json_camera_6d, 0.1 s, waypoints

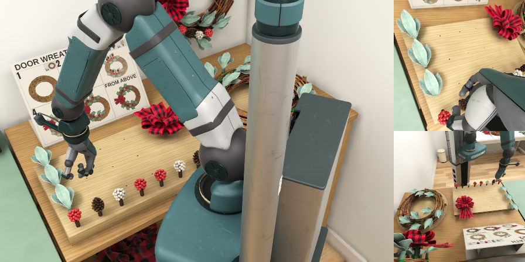R -326 132 1139, -28 95 12, 44 2 90, 13, tips 17 27 106, 17 67 107, 6 43 74. Base. Camera 940, -3 -77 -64
{"arm": {"position": [-0.326, 0.132, 1.139], "rotation": [-0.853, -0.304, 0.424, 0.440, 0.018, 0.898], "gripper": 0.013, "thumb": [0.017, 0.027, 0.106], "index": [0.017, 0.067, 0.107], "middle": [0.006, 0.043, 0.074]}, "base": [0.000, 0.000, 0.000]}

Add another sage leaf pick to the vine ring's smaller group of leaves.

{"arm": {"position": [-0.340, 0.150, 1.141], "rotation": [-0.880, -0.276, 0.387, 0.402, 0.004, 0.916], "gripper": 0.012, "thumb": [0.017, 0.027, 0.107], "index": [0.017, 0.067, 0.107], "middle": [0.006, 0.043, 0.075]}, "base": [0.000, 0.000, -0.001]}
